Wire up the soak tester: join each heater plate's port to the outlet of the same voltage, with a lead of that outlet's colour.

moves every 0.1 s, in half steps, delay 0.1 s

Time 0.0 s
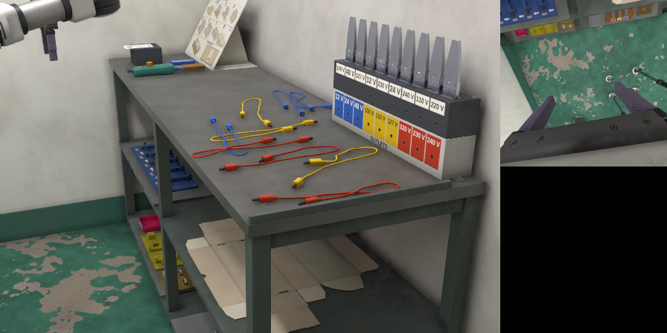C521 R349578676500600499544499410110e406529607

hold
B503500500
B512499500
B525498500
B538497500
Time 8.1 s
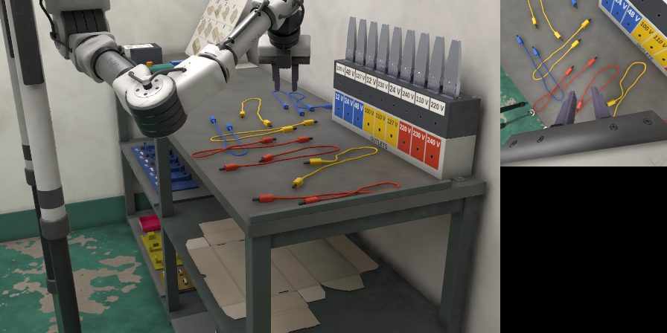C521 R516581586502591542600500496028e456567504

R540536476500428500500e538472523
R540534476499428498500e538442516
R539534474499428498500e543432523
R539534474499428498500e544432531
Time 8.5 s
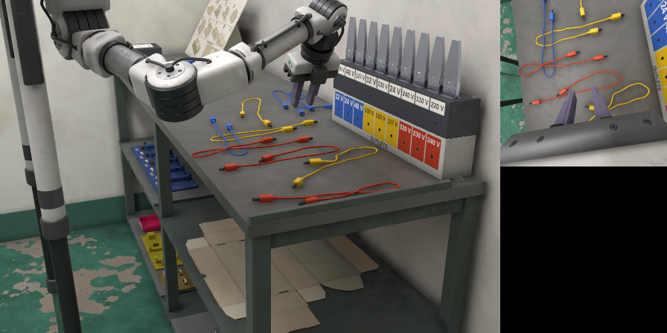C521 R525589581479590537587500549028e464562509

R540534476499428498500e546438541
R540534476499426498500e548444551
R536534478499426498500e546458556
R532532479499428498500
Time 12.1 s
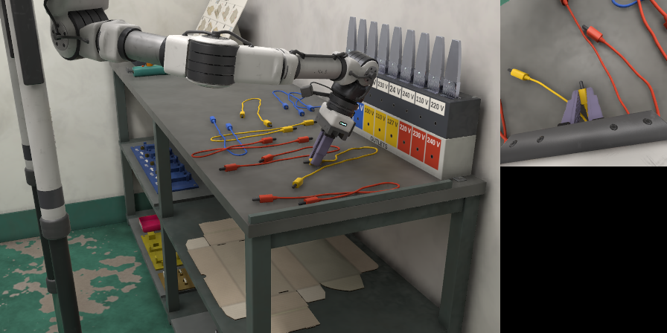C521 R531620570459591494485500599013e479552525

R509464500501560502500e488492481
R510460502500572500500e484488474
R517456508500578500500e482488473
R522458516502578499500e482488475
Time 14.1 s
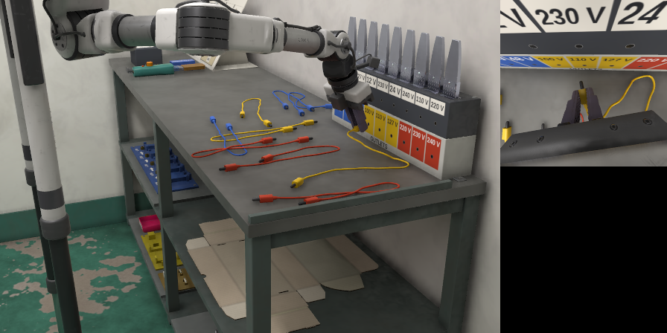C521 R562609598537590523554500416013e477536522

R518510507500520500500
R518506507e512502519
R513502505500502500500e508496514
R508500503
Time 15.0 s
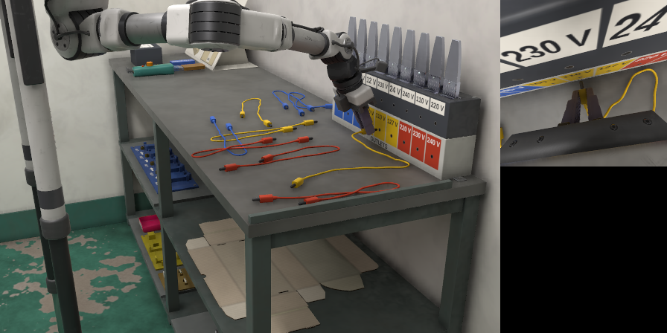C521 R567612600540590516537500407013e481536529

R513502505
R513500505
R515500504
R517500508
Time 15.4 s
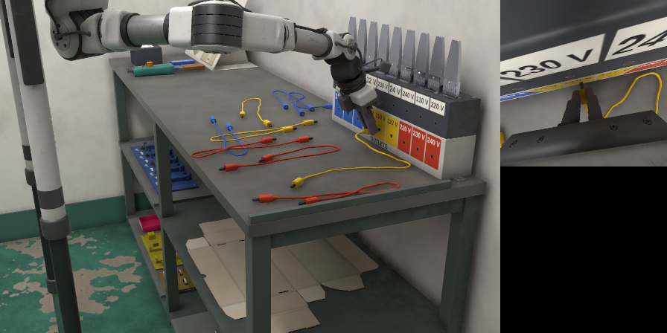C521 R569612601540590516537501407013e482537530

R521498508
R524498509
R526498510
R526498510
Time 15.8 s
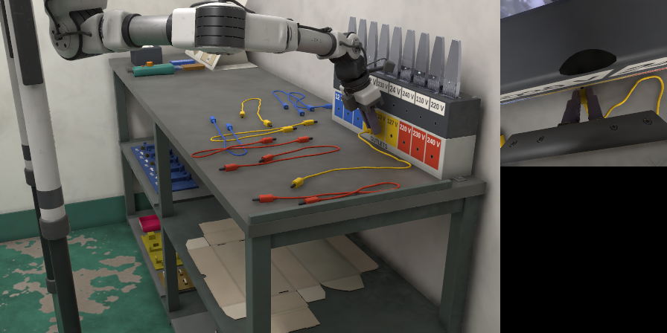C521 R571612602538591516537501407013e484539533

R524500509
hold
hold
R511500504
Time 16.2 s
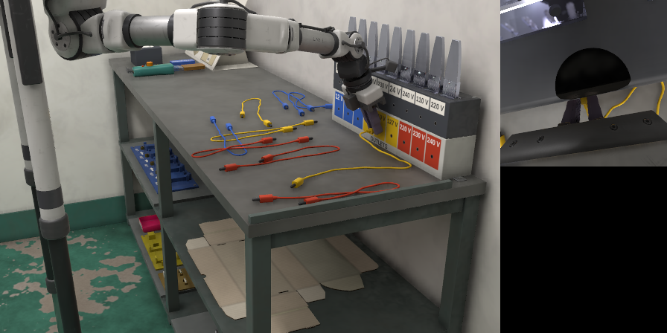C521 R572612602537592516537501407013e484539534

R500500500
R497500499
hold
hold
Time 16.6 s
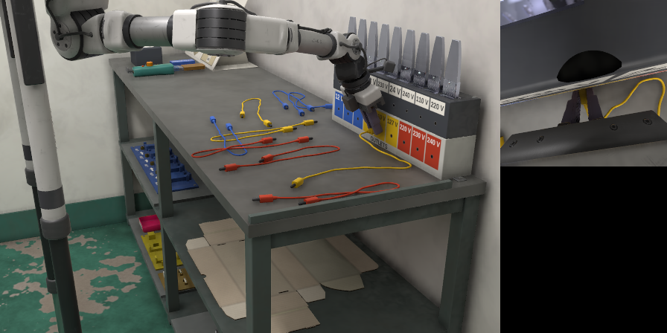C521 R572612602540590517537500407013e483539532

R500498500500500500515
Re501494502
hold
hold
hold
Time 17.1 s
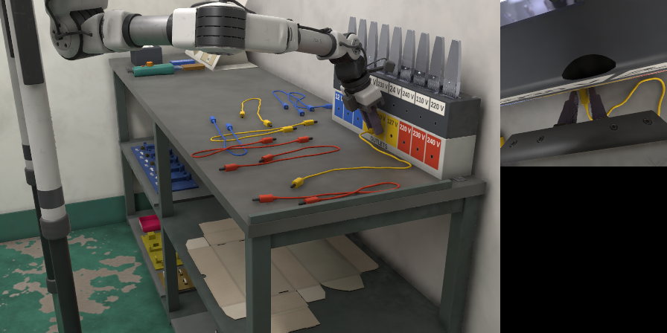C521 R571612602540590517537501407028e483538532

hold
R497498499
R492490497
R486480493500496500500
R476472491500480500500
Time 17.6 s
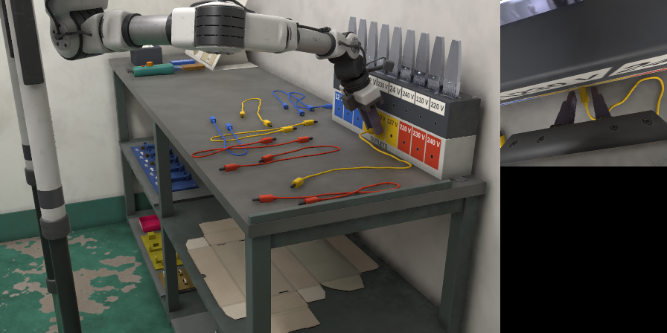C521 R571611602540590516537500407028e483538531

R468468486500460500500e473492457
R453474477498442501500e467500449
R441478471498428501500e463516444
R436488469500424500500e461528445
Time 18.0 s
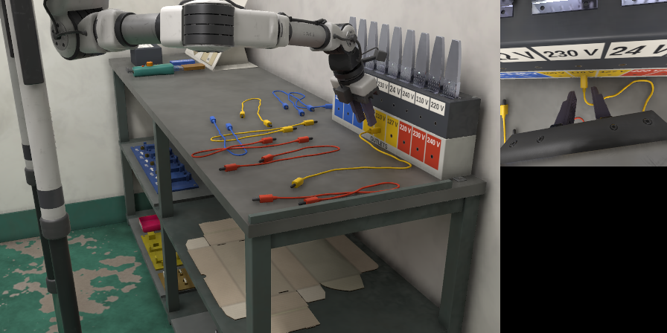C521 R564605598534590526561500420028e477536523

R433494466500422500500e460534450
R428500466498422501500e468534462
R428500466499422503500e475530472
R429502468499422503500e480528478
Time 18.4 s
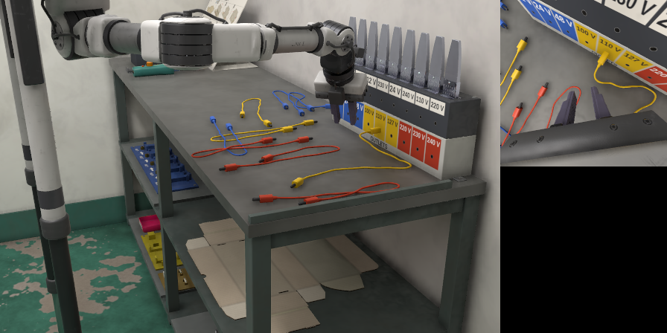C521 R549603591515590540594499466028e469542512

R430500465500420500500e484520483
R428502466500420500500e485516487
R429500468498422501500e490510491
R429500468498422501500e493506494
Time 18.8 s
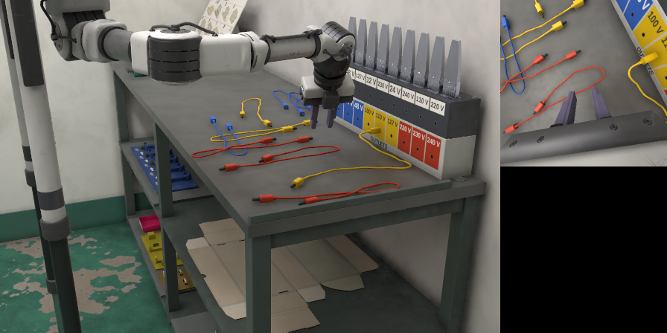C521 R534603584491590542597499524028e465547508

R428502466498422501500e493502494
R428502466498422501500e496498495
R431500467498422501500e497494497
R429500468498422501500e497498497
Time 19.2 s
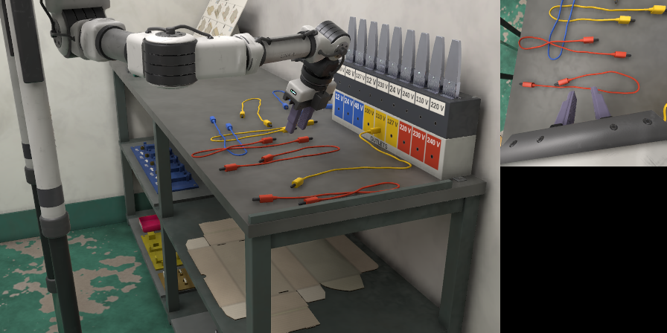C521 R518602577470591530568499573028e463547506

R430496470498422501500e493492494
R432502469498422501500e490464493
R434502470498422501500e490450493
R440504474498426501500e493440499
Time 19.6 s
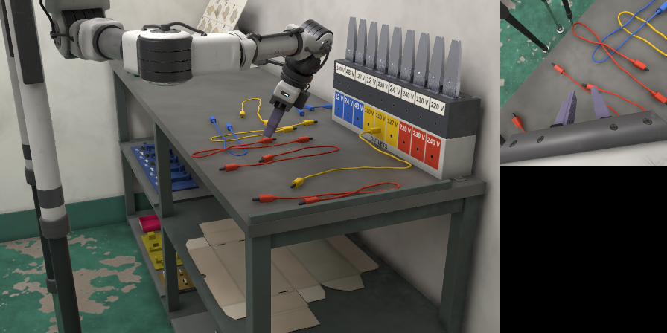C521 R503603570459591507516499599028e461544505

R451506478501430502500e493454499
R464512483501446502500e499482503
R476518491500462500500e500502500
R482518495500480500500e496506495
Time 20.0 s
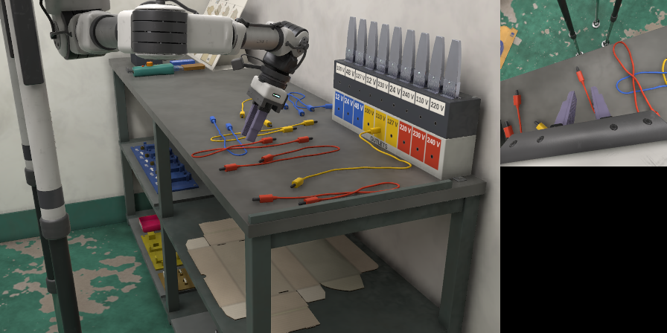C521 R492604566460591487467499594028e459535504

R487514495
R492506497
R498502501
hold
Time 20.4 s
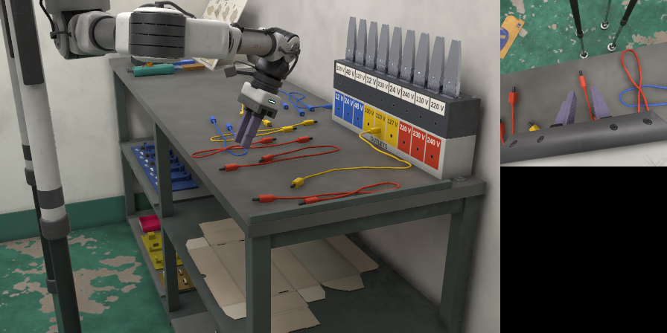C521 R489607564461591483459499591028e458536503

hold
R494516496
R486532493498498501500
R481542491
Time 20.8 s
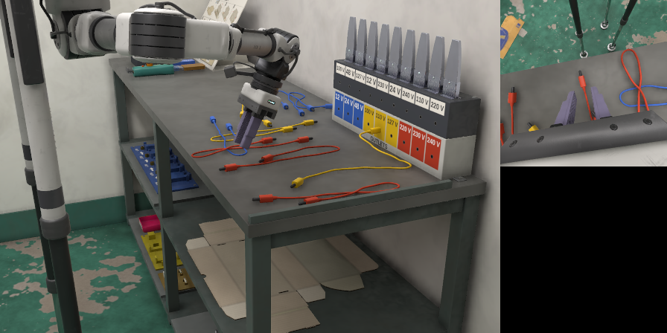C521 R489608564461591483459499591028e458537503

R478546490e489516490
R480540489
R485530491
R489520496
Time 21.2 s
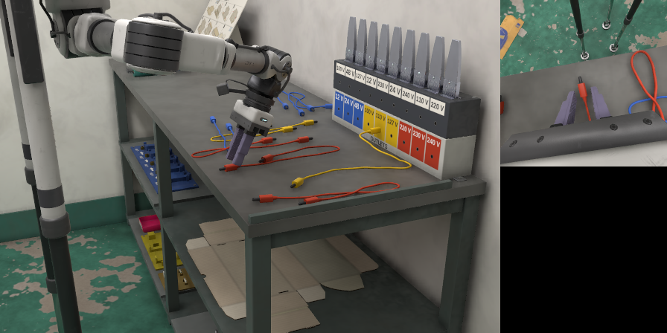C521 R485617562461590482458500591028e457541502

R495514498
hold
hold
R500506500500498500472
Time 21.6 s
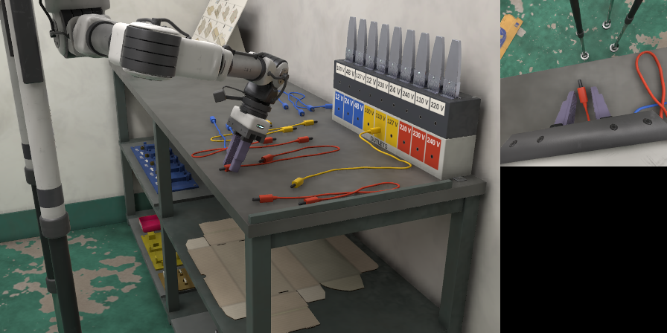C521 R483620562461590482458500591028e456543501

hold
R500506500499500498500
hold
hold
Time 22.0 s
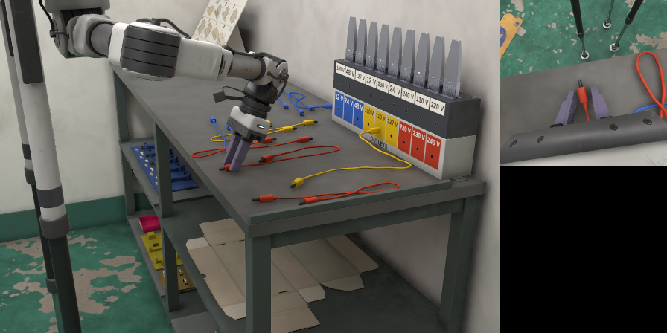C521 R483620562461590482457500590028e456543501

hold
hold
R500506496
hold
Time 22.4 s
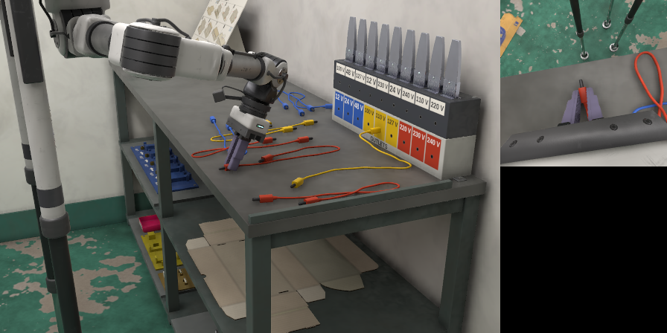C521 R483620562461591482457499590013e456543501

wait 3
R503490497
R505476498498504501500
R510458502500520500500
R518448505500540500500e489474494
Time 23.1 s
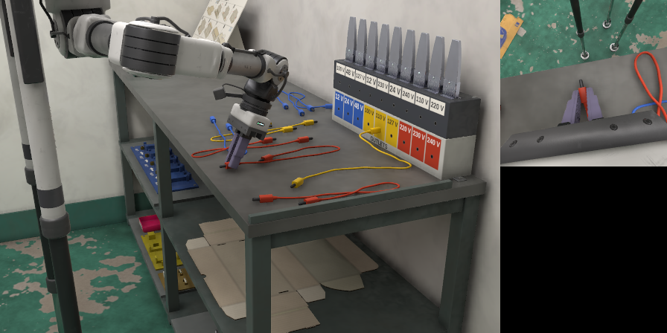C521 R484618562461590482459500591013e455542501

R534444507500558500500e492478497
R552448510500572500500e495484498
R570466511502576499500e500494500
R579484511502576499500e510502507
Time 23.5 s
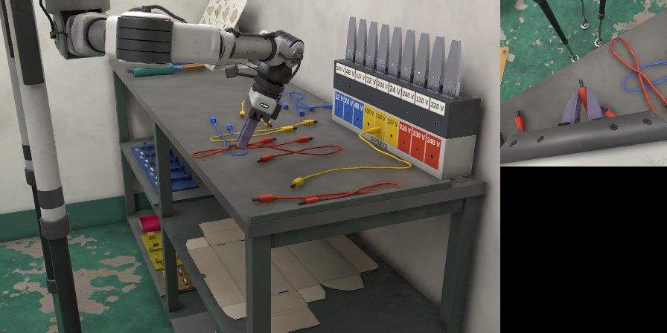C521 R491606563457590499498500600013e454537500

R584496511500578500500e509508505
R585502509500578500500e509510505
R585504509502578499500e509510505
R583504510502578499500e506506504
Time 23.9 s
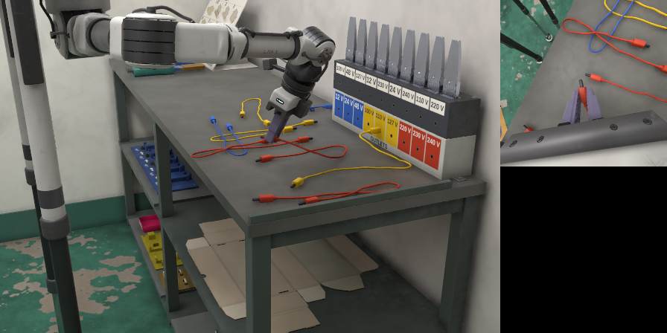C521 R509604565463590523553500585013e456539501

R583504510499578498500e506504504
R583504510499576498500e510502507
R584502511499576498500e507498506
R584502511500578500500e508490508
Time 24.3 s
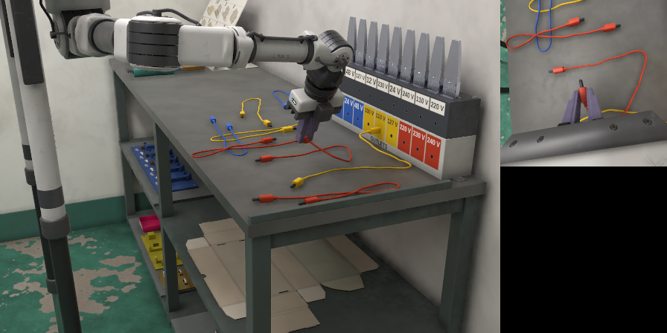C521 R527605567482590539591501541013e458540503

R584502511502578499500e511486510
R584504511501578497500e515486513
R582504512499578498500e522478521
R582502512500578500500e525470526
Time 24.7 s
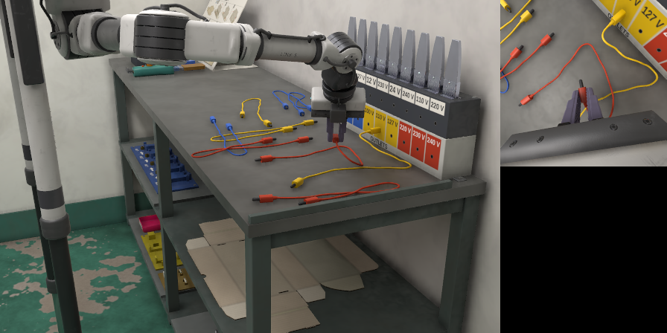C521 R545606570506590543599501484013e461537505

R582504512500578500500e533468536
R580508513499578498500e537462545
R570514515499574498500e538458551
R557518515501570497500e539462555
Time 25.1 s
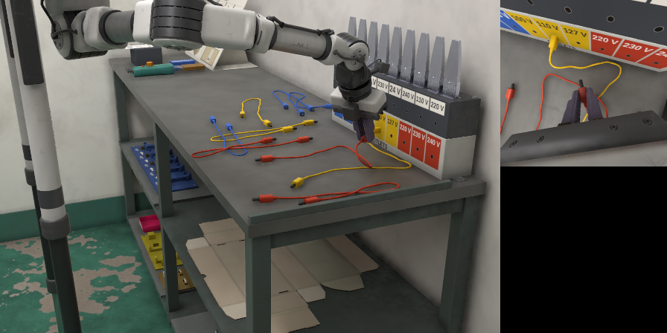C521 R563607572528590532574501432013e468531513

R542520512499556498500e532474549
R529520511500538500500e527486541
R524514509500520500500
R521506508
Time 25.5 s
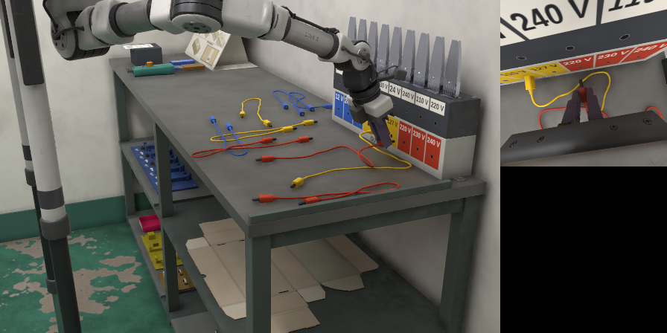C521 R572611575539590518540501408013e475525523

R514502507
R508500503
hold
hold
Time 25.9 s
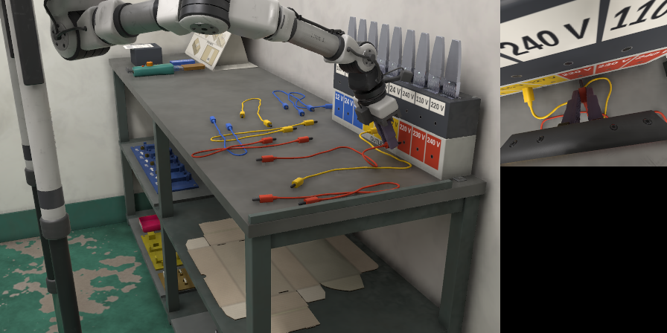C521 R576612576540590516537500407013e478527526

hold
hold
hold
hold
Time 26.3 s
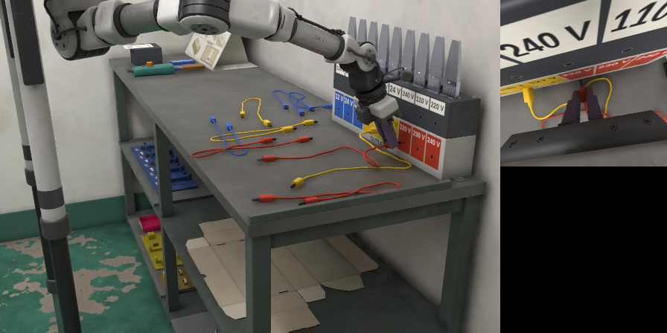C521 R576612576540590516537500407013e478527526

hold
hold
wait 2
R505502502
R510502502
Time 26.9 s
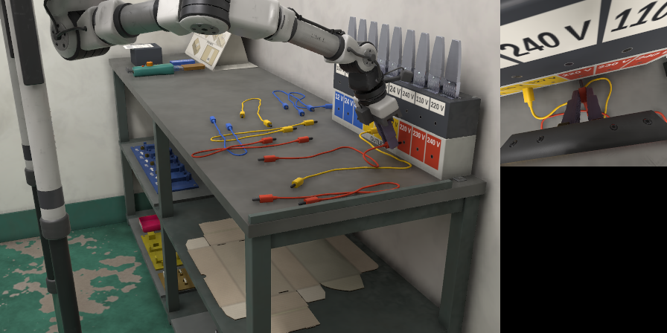C521 R576612576540590516537500407013e478527526

R511500504
R513500505
R516500506
R519500509
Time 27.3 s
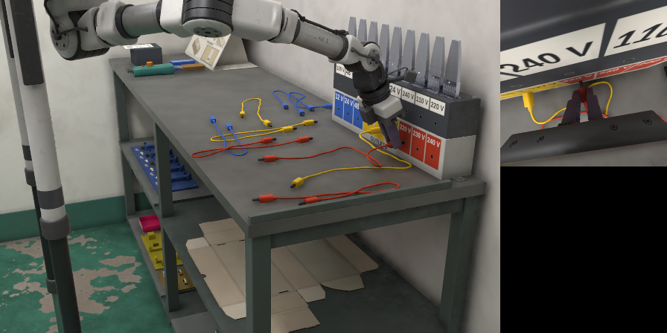C521 R578612577540590516537500407013e479528527

R522502510
R522502510
R525502511
R527502512
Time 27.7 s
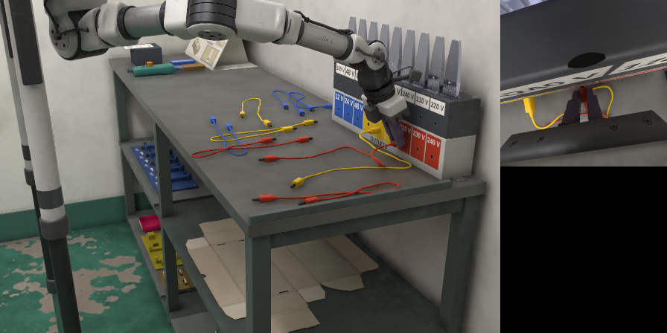C521 R581612577538591516537500407013e481530530

hold
hold
hold
hold
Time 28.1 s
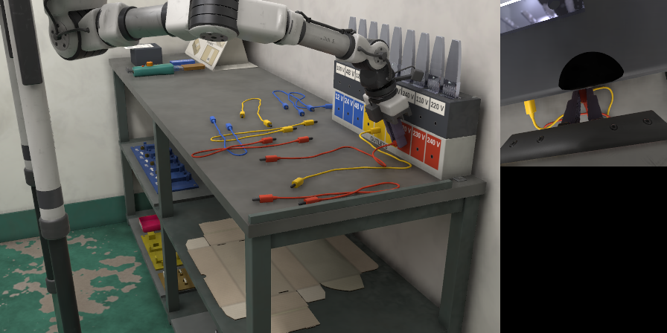C521 R581612578537592516537501407013e482531531

hold
R511502504e500494500
R500502500e494488492
R498502501502500495500
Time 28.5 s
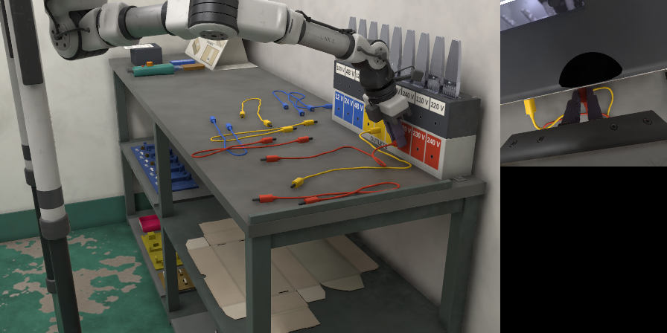C521 R581612578538591516537500407013e481530531

R498502501
hold
hold
hold
hold
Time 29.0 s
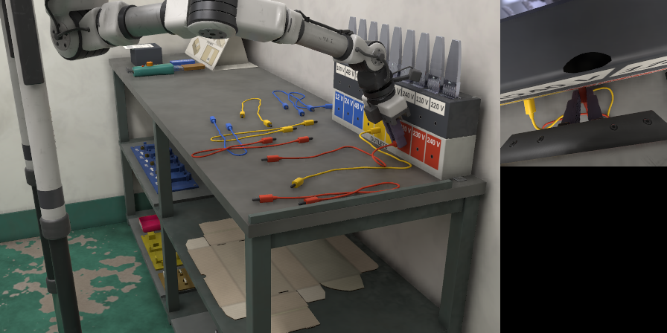C521 R581612578540590516537500407013e481529530

R498502501500500500515
hold
hold
hold
hold
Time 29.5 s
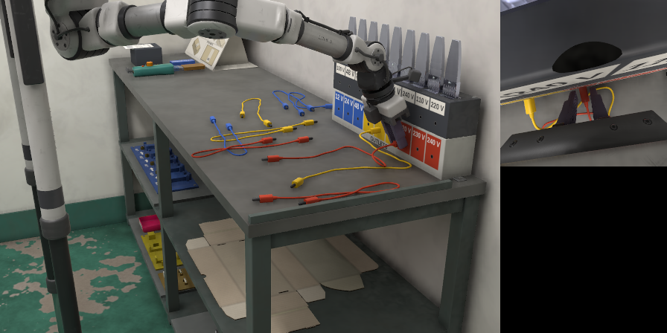C521 R581612578540590516537500407028e481529530

hold
R497494497
R491486495
R485476491500510500500
R480472489500528500500
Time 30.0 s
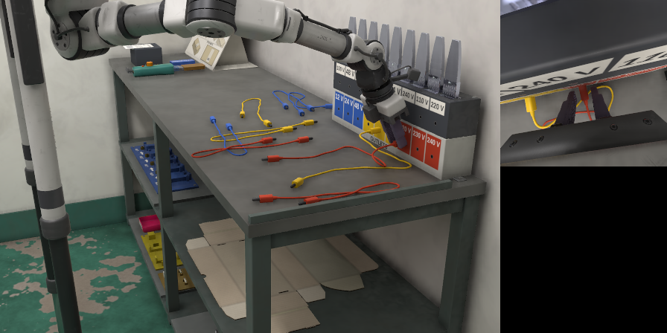C521 R580611577540590516537500407028e480528529

R472472482500546500500e484458494
R466474471500562500500e482474484
R460480459501570502500e481490478
R459488452502574499500e484498479
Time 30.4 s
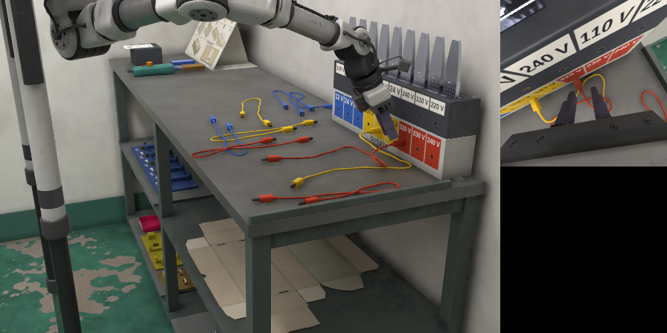C521 R574605573543590503506500400028e476520527

R460494448500574500500e488502483
R459496446500574500500e493492494
R458500444500574500500
R459500446500576500500e497508493
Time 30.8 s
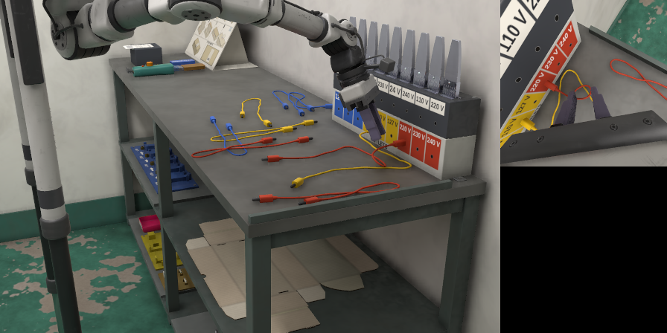C521 R565603562538590480453500412028e473520523

R459500446501576502500
R460500443501574502500
R460500443500574500500
R458500444500574500500e499500498
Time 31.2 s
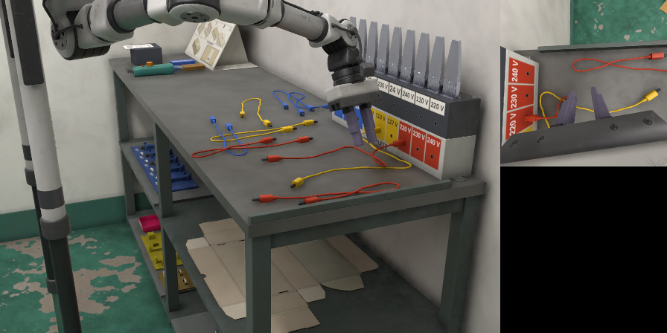C521 R556603550522590463414500450028e473521522

R458500444500574500500e498502496
R460500443500574500500e495502493
R460502443501574502500e494506492
R460500443501572502500
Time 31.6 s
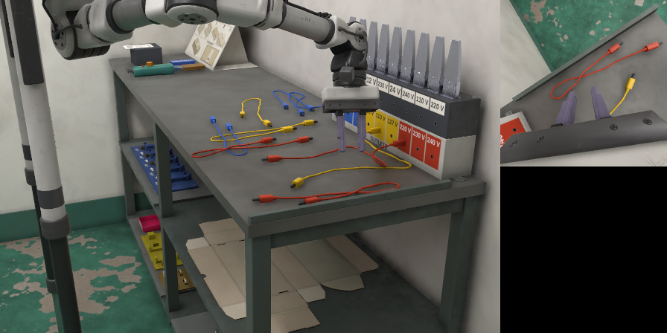C521 R547603538499590457400500503028e472522521

R459500446500572500500
R462500449500574500500
R467504454500572500500e491504489
R470508461500568500500e495500493
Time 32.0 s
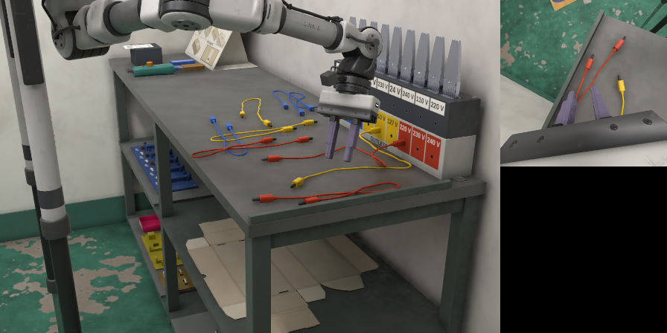C521 R538603526476590464417500555028e470524517

R476508469500558500500e493508490
R482516479501542502500e493516490
R486518489500526500500
R488516492
